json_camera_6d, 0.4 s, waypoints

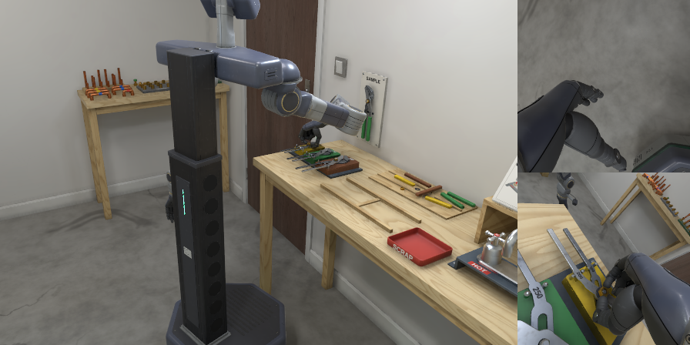R 225 -120 2018, -3 90 43, -83 -26 49, 5, tips 17 32 106, 18 62 108, 7 44 74, -10 40 66, -22 39 60. L -378 227 2213, 26 97 -1, 49 -14 -86, 96, tips 15 12 123, 21 -106 124, 4 -106 125, -13 -107 122, -28 -104 102. Base. Camera 1612, 0 -91 -41
{"right": {"position": [0.225, -0.120, 2.018], "rotation": [-0.550, 0.339, -0.764, -0.835, -0.261, 0.485], "gripper": 0.005, "thumb": [0.017, 0.032, 0.106], "index": [0.018, 0.062, 0.108], "middle": [0.007, 0.044, 0.074], "ring": [-0.010, 0.040, 0.066], "little": [-0.022, 0.039, 0.060]}, "left": {"position": [-0.378, 0.227, 2.213], "rotation": [0.832, -0.218, 0.511, 0.492, -0.137, -0.860], "gripper": 0.096, "thumb": [0.015, 0.012, 0.123], "index": [0.021, -0.106, 0.124], "middle": [0.004, -0.106, 0.125], "ring": [-0.013, -0.107, 0.122], "little": [-0.028, -0.104, 0.102]}, "base": [0.000, 0.000, 0.000]}

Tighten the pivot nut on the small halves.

{"right": {"position": [0.223, -0.121, 2.019], "rotation": [-0.298, 0.386, -0.873, -0.954, -0.158, 0.256], "gripper": 0.003, "thumb": [0.018, 0.035, 0.104], "index": [0.019, 0.057, 0.106], "middle": [0.007, 0.044, 0.073], "ring": [-0.010, 0.040, 0.065], "little": [-0.022, 0.040, 0.059]}, "left": {"position": [-0.378, 0.227, 2.214], "rotation": [0.832, -0.218, 0.511, 0.492, -0.137, -0.860], "gripper": 0.096, "thumb": [0.015, 0.012, 0.123], "index": [0.021, -0.106, 0.124], "middle": [0.004, -0.106, 0.125], "ring": [-0.013, -0.107, 0.122], "little": [-0.028, -0.104, 0.102]}, "base": [0.000, 0.000, 0.000]}
